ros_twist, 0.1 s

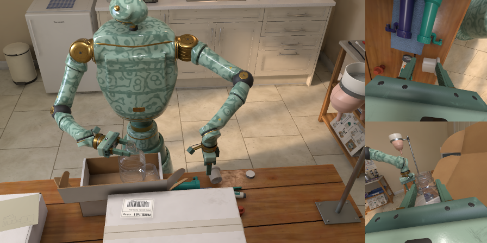R 486 -27 281, 39 92 0, 92 -39 0, 47. L 458 304 117, 1 0 -100, -100 -2 -1, 50. Base. Camera 1565 87 1285, -78 7 -63, 8 100 1

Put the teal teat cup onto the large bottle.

right_twist: {linear: {x: 0.000, y: 0.000, z: 0.000}, angular: {x: 0.00, y: 0.00, z: 0.00}}
right_gripper: {position: 0.030}
left_twist: {linear: {x: 0.044, y: -0.220, z: 0.010}, angular: {x: 0.00, y: 0.00, z: 0.00}}
left_gripper: {position: 0.050}
cmd_vel: {linear: {x: 0.000, y: 0.000}, angular: {z: 0.00}}
